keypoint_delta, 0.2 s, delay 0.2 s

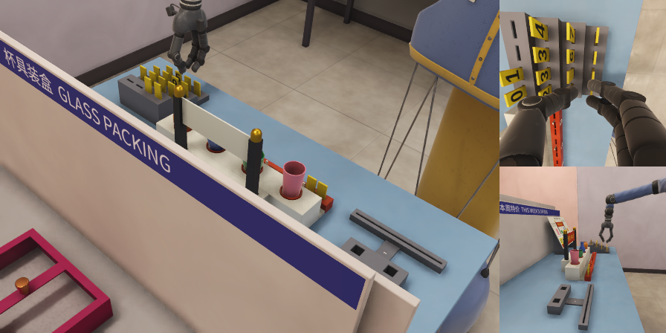R -138 823 1395, -6 100 -8, 66 10 75, 13, tips 0 -19 177, 15 17 179, -15 17 178. Base. Camera 942, 4 65 76, 100 -6 0

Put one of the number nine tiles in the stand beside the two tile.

R444516563502502503502501504t500499500i500500500m500500500 B500500500
